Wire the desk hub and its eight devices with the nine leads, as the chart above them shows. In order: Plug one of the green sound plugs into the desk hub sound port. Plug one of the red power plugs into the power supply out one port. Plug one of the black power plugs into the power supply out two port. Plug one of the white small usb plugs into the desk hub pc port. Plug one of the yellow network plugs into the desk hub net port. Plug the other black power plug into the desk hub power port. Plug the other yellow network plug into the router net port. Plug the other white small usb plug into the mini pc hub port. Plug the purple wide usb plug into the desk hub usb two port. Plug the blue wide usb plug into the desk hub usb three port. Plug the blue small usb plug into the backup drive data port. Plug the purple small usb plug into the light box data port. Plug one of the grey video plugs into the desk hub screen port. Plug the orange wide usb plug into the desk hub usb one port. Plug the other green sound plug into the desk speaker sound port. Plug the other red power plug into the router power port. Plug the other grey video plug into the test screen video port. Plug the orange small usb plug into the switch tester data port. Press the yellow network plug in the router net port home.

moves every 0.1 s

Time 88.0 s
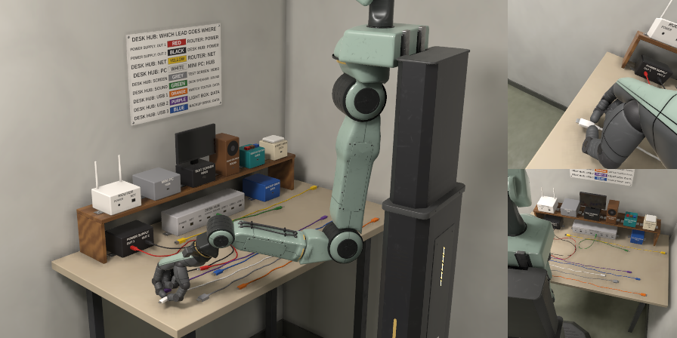C519 R436748681480595477425500566000t522542628i524568631m508553578r486550570e556710694

Rm500501497r500501497
R499499502
R495494512500504500500
R491488524499508500500
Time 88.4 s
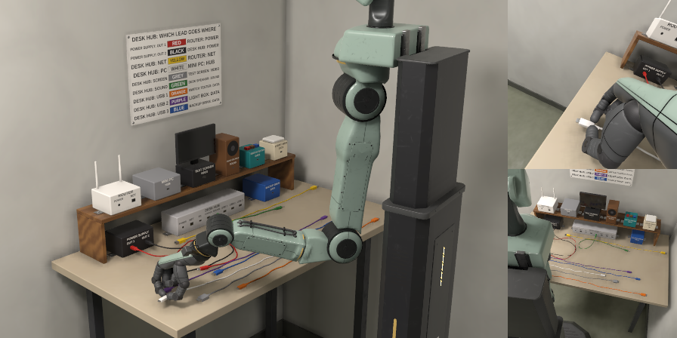C519 R435747683479595478426500568000t522542628i524568631m508554575r486551568e555710694

R487484534499510500500
R485481540500512500500
R484479542500513500500t502511495i502488493r500501500
R484479543500514500500t502513494i503486492
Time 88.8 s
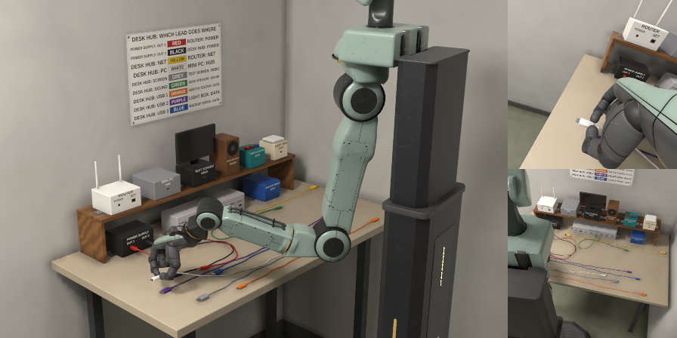C519 R428739700475595480439501579000t522542628i524568631m508554575r486551568e547709695

R484480542500514500500t502516492i503484490
R485480542500513499500t503518490i504482488
R487481543500514499500t503520489i503480487
R491483545500515500500t503522488i502479485
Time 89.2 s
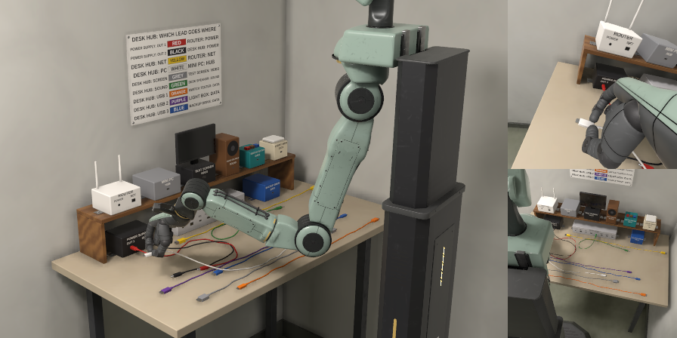C519 R421730719472595484457503590000t522542628i525568631m508554575r486552568e535706698

R501490545500516500500t504522487
R510497543500518500500t504520488i505480486m500501500
R518503542500518500500t504522487i504478485
R522507540500518500500
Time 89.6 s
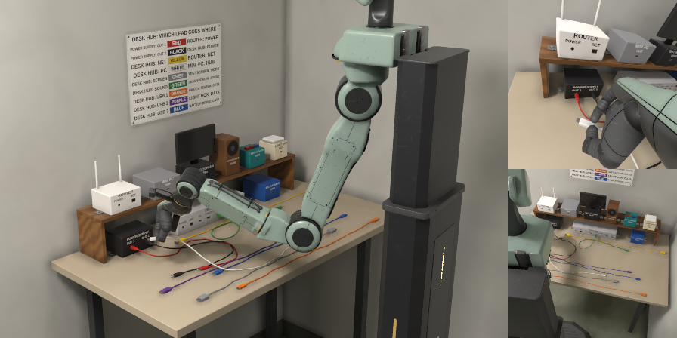C519 R425728739469595491482504598000t522542629i524568631m508554575r486552568e531705701

R525509539500518500500t504521488i505480486
R525509539500518500500i504479485
R525509540500518500500t504522487
R524508540500518500500
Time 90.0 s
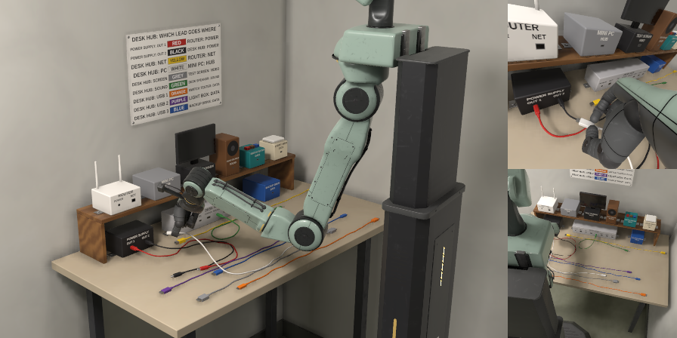C519 R435732758467594499509505599000t522542629i525568631m508554575r486552568e534705704

R524508540500518500500
R524508539500518500500
R524508539500517500500
R524508540500517500500
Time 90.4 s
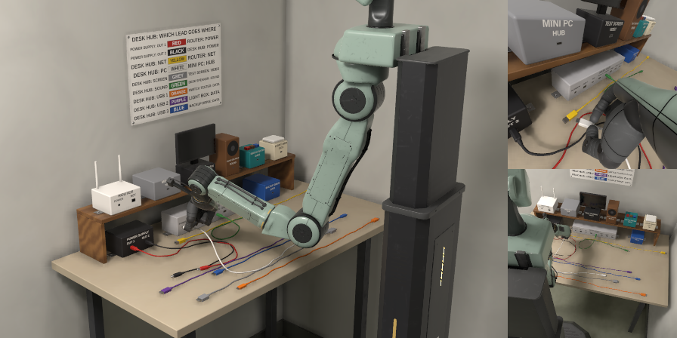C519 R445735773467594506533506594000t522542629i525568631m508554575r486552568e534705709

R524508540500518500500
R523508540501518501500
R523508540501518501500
R521509539500517500500
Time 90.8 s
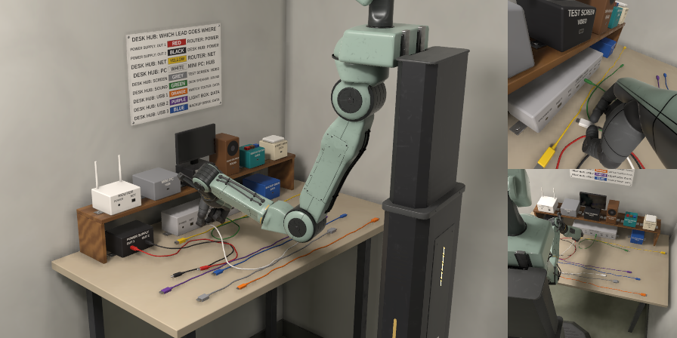C519 R456739794468594515559507580000t522542629i525568631m508554575r486552568e532703715

R512511536500514500500
R502515531500510500500
R493515524
R489512515
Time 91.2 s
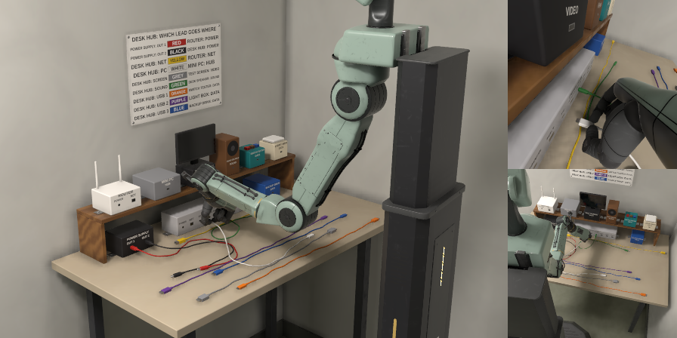C519 R458746808471594519571508570000t522542629i525568631m508554575r486552568e526699723

R492506507501501500500
hold
Rt504520488i504480486
Rt504516491i503483489m500500499r500501499
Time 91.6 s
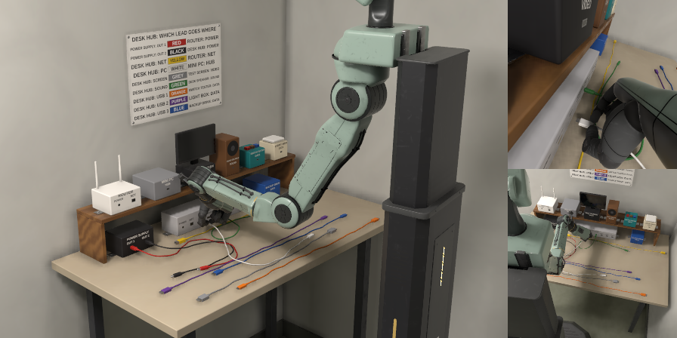C519 R457747810471594520572507569000t522542629i525568631m508554575r486552568e523697724

R500501500t503512494i502487492m500500498r500501498
R499501502t503510495i502490493m500500499
R498501504500501500500
R497501504m500500501r500500501
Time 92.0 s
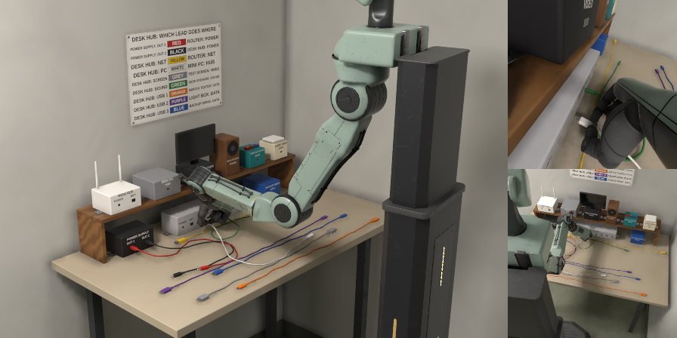C519 R456747811471594520572507569000t524542629i525568631m508555574r486552566e523697725

R497501502
hold
hold
R500499500
hold
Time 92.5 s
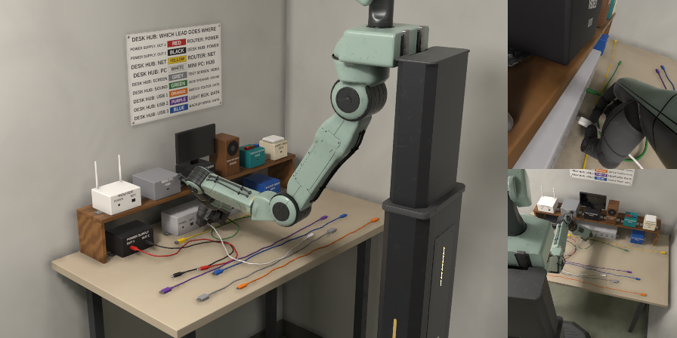C519 R455748812471594520572507569000t524542629i526568631m508555575r486553567e522696726

hold
R499500500
R498500500
R497500501
R497500502
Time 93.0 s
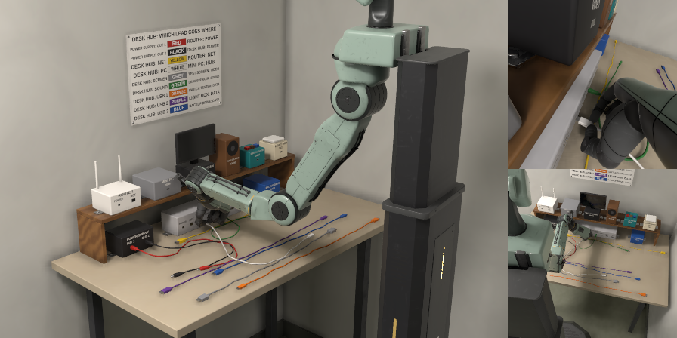C519 R454748812471594520572507569000t524542629i526568631m508555575r486553567e521696726

hold
R498499502t501512494i501488493m500500501r500499500
R497499503t502515492i502486491
R497499503t502517491i503484490
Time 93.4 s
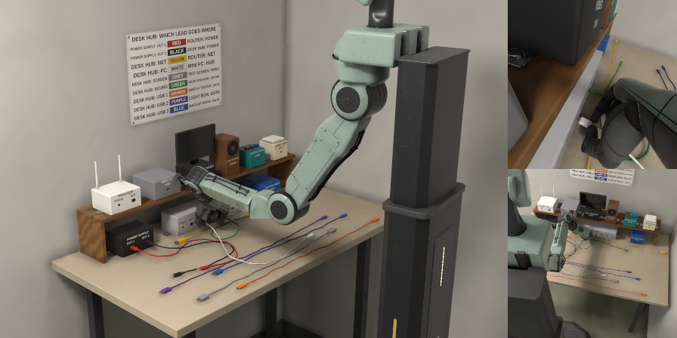C519 R454748812472594520572507569000t523542628i524568631m508555576r486552567e521695726

R498499502500500500500t503519489i504482488
R498499502t504521488i505480487
Rt504523487i505479486
hold
hold
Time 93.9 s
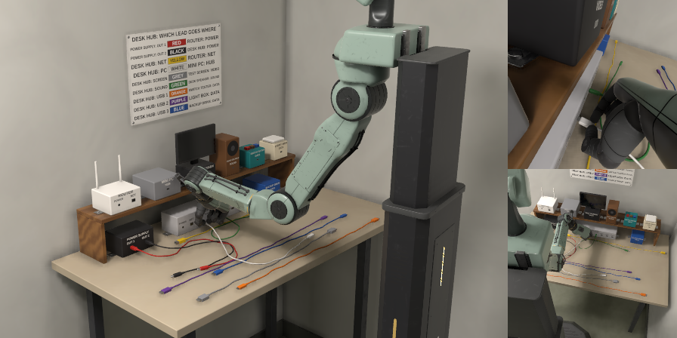C519 R454748812472594520572507569000t523542629i524568631m508555576r486552567e520695727

R497498503
R497497504
R496497505
R495498505501500501500
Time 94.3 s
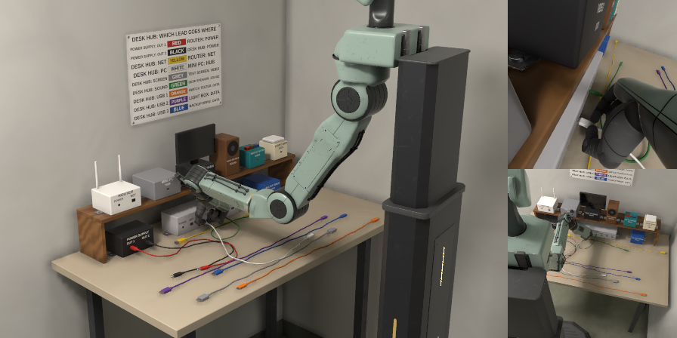C519 R454747813472594520572507569000t522542629i524568631m508555576r486552567e520695727

hold
R495498505501500501500
R494498505
hold
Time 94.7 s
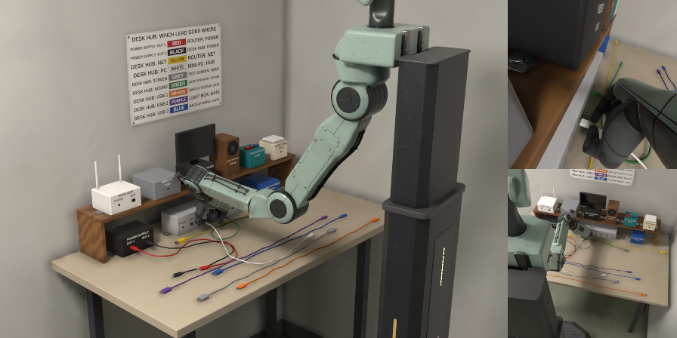C519 R453747813471593521573507568000t521542628i524568631m508555576r486552567e520695727

hold
hold
hold
hold
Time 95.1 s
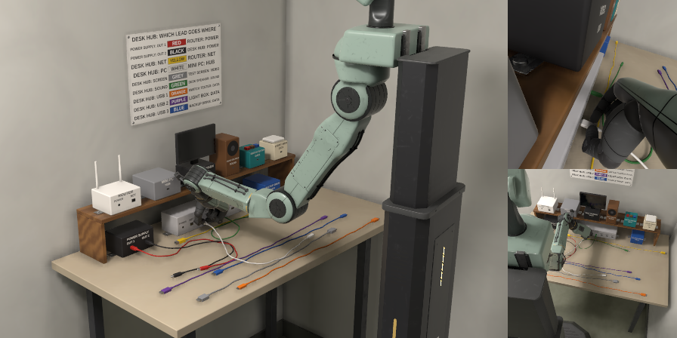C519 R453747814471593521573507568000t522542629i524568631m508555576r486552567e520694727

R497499502501500501500
R497498503502500502500
R496498503
R495498504
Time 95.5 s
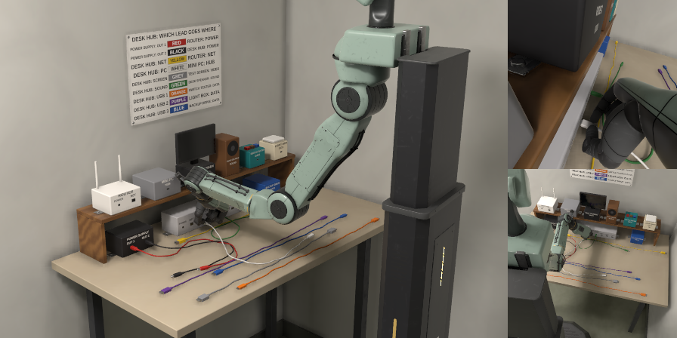C519 R453747814470593522573507568000t522542629i524568631m508555576r486552567e520695727

R493498505501500501500
R493498506
R494499505501500501500
hold
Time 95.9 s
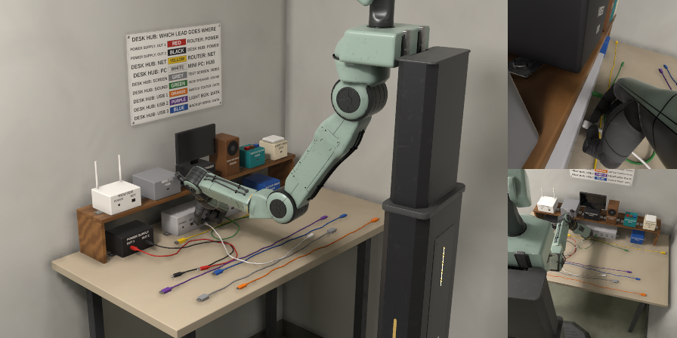C519 R452747814469592523573507568000t521542629i524568631m508555576r486552567e520695727

hold
R497498501t505517490i504483489
R499498500t501506497i501494497
R499499500t499500500i500501500
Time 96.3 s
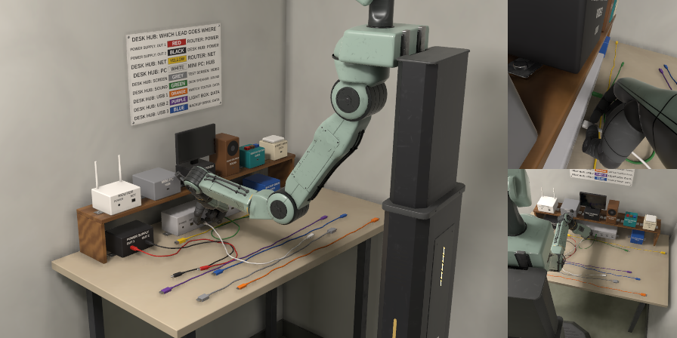C519 R452747814469592524573507568000t522542629i524568631m508555576r486552567e520695727

R500500499501499500500t499499500
R503502496502499499500i500501500
R507504492504498497500t500498500i500502500
R508504491505498497500t500496500i499503500
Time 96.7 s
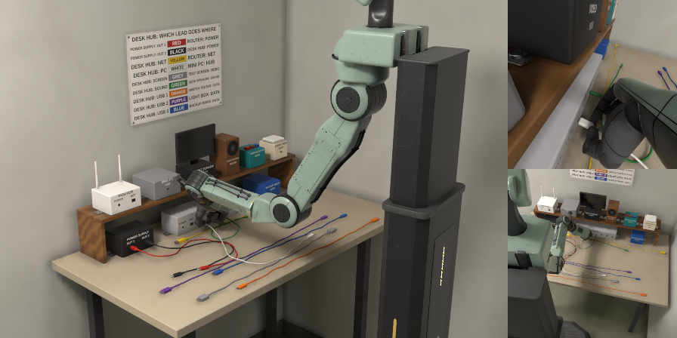C519 R454748812471592527571502570002t521541629i524570631m508555576r486552567e522697724

R507504492505498497500t500496500i499504500
R504502495t501497500i500504500m500499504r500498504
R501501499t501500500m500499507r500498506
Ri500501499m500500507r500499506
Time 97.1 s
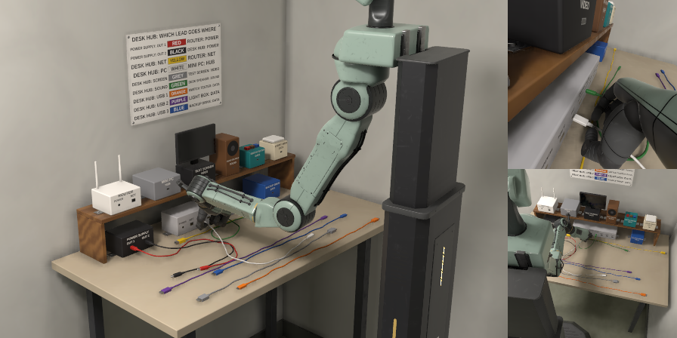C519 R456749811472591530570498571007t522538629i524575631m508553581r486550572e525699721

Rm500500507r500499507
Rt501502500i500497499m500499508r500499507
Rt500505500i500495500
Rt500504500
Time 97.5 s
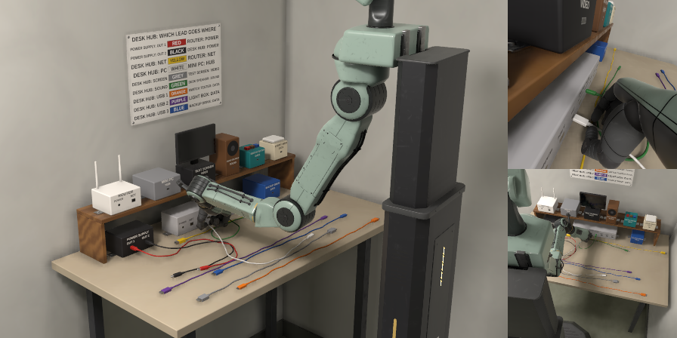C519 R456749811472591530570498571003t522540628i524572630m508552589r486549579e525699721

Rt500503500i501495500
Rt500503500i500495500
Ri500495500
Rt500503500i500495500
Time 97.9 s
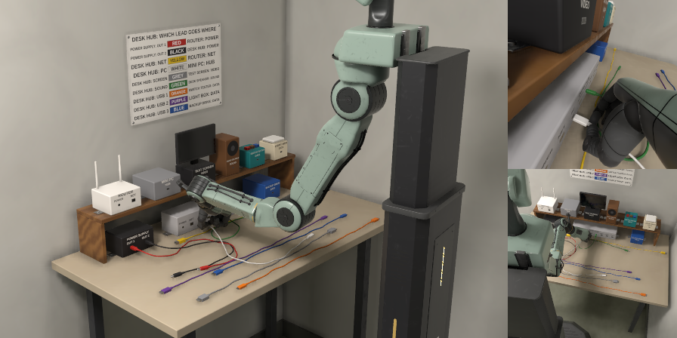C519 R456749811472591530570498571000t522544629i525566631m508552590r486549579e525699722

Rt500504500
Rt501500500i500499500
Rt501504498i501496498m500500498r500500499
Ri501495497m500500496r500500497
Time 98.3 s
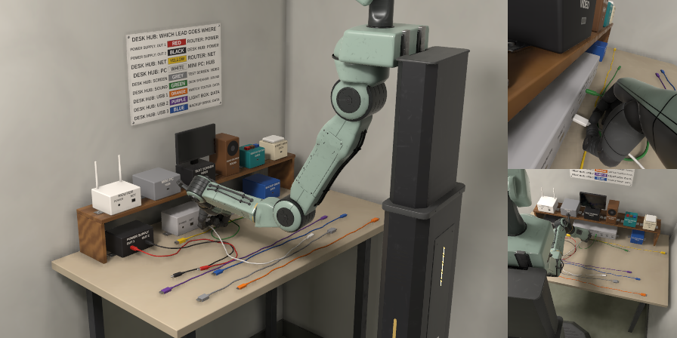C519 R456749811472591530570498571000t522545629i525564631m508552589r486549579e525699721

R501499500r500500496
R501498501m500500496
R499498501r500501498
R498498502m500500498
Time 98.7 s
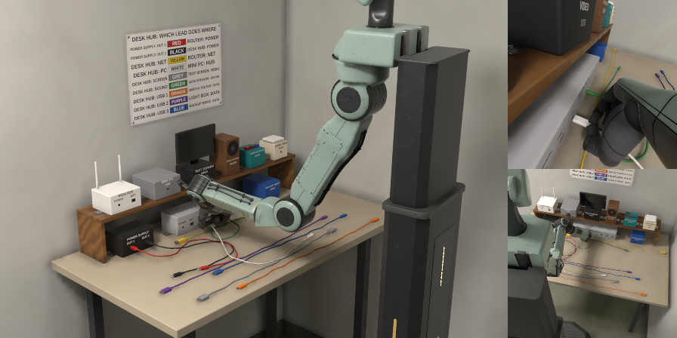C519 R456748811472591530570498571000t522545629i525564631m508553584r486549575e525699722

R497498502t501504498r500500499
R496499503t501505498i501495498m500500498r500500498
R495499503
R494498504t501506497i501494497m500500497r500501498
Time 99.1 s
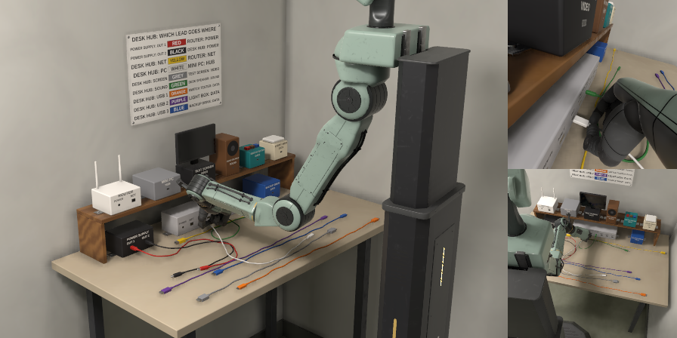C519 R456748811473592529571498571000t522546629i525564631m508553582r486550573e524698722

R493497505t501506497i501493496r500501498
R493497506t501507497m500501497r500501498
R493498505t502508496i502492495r500500498
R493498505i502491495m500501498r500500498
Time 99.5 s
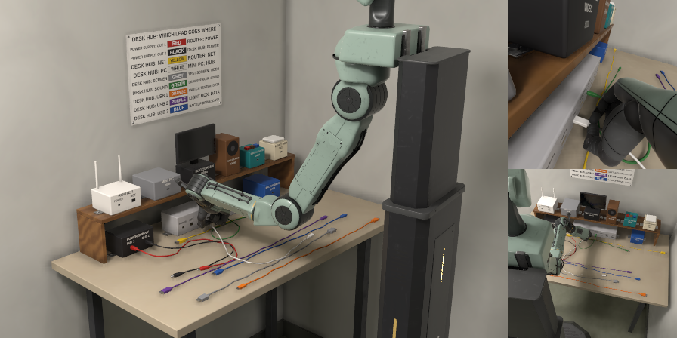C519 R455748812473592529571498571000t522546628i525565631m508554579r486550570e523698723

Rt502508496m500500498r500501498
hold
hold
R496498502t501507496i501492495
R498498499t501502498i500498497m500499504r500498504
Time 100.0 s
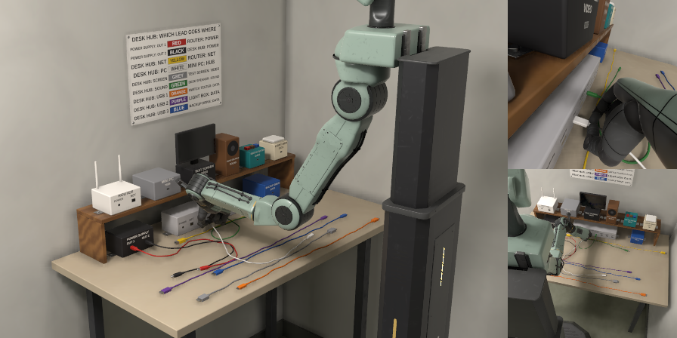C519 R455747812472591530571498571000t522546628i525565631m508554577r486552569e524698722

R499499499t501496500i500505499m500499509r500499506
R500498499t500494501i499508500m500499507r500497509
R503493497t500493501i499508500r500498507
R506488495t500497500i499504500m499500503
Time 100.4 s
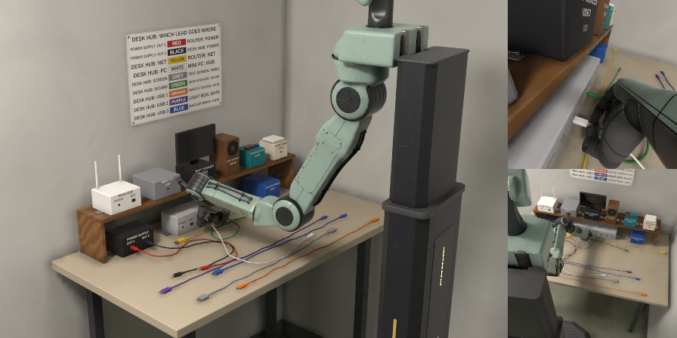C519 R456746811472591530570498571001t522541629i524572631m508552585r486548578e524699722

R507486494t500499500m499500505r500500502
R507488495m500500503
R504493497i500499500m500501502
hold
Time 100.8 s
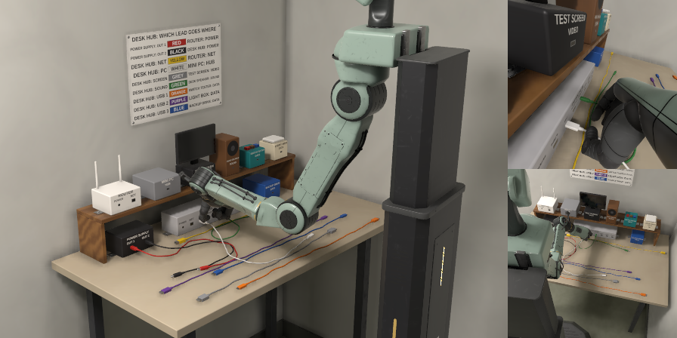C519 R458741809472591530570499571003t522540629i524573630m508552589r486548580e527700720

hold
hold
R507494491501498500500t500498500i500502500
R512490482501495501500t500494500i499505500
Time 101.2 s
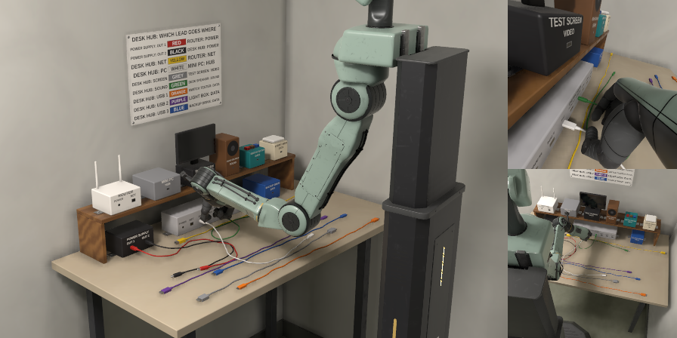C519 R460740806471591530569498573005t522539629i524574630m508553590r486548580e528701719

R506492480503490502500t500491500i499509500
R496497483504486503500t500490500i499509500
R490501487504484504500
R488503489504483504500t500497500
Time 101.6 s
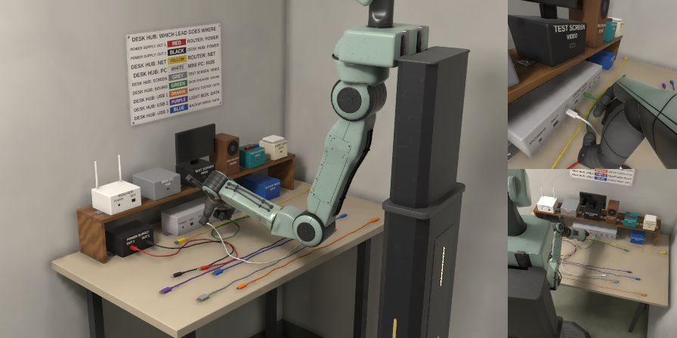C519 R459738800462588528555497584019t522529629i523583630m508553590r486548580e538706711

R487504489504483504500
R488505489503484505500
R488506489503484505500
R487507490503483506500
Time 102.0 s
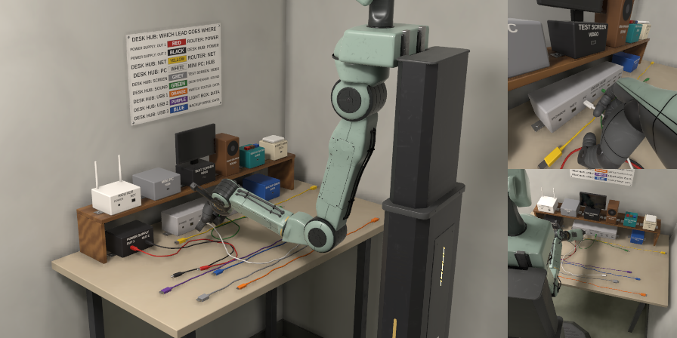C519 R452740795451585521532495595020t522529629i523584630m508553590r486548580e546708707

R487508490502483506500
R488508490502484505500
R490507491502487505500
R492506493501490504500
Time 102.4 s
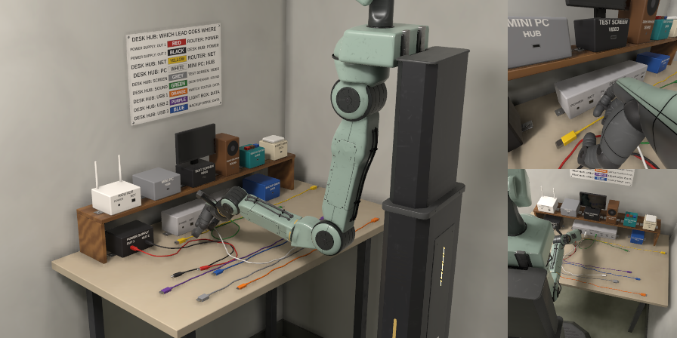C519 R446744789440580510508493599020t522529629i523584630m508553590r486548580e551709704

R496503497501495503500
hold
hold
hold
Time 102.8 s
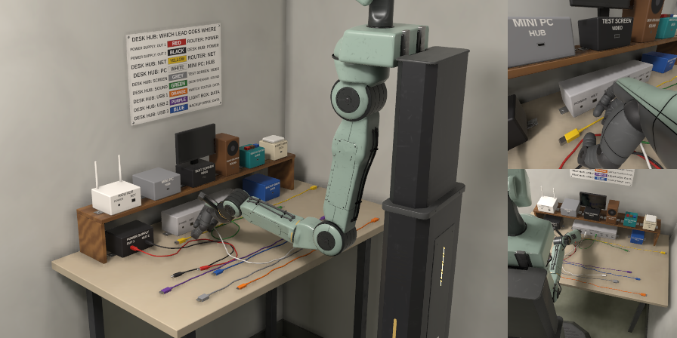C519 R445744789439578509505493600020t522529629i523584630m508553590r486548580e552709704

R489504496
R479508493499499500500
R473509492
R473511492
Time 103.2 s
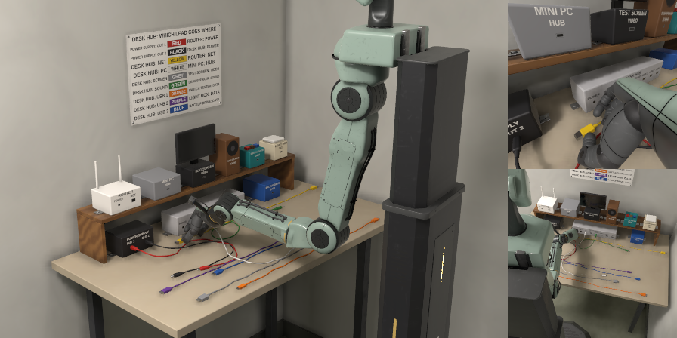C519 R438747787438578508504494600020t522529629i523584630m508553590r486548580e548708706

R480512494
R489514497
R495513499
R499511499
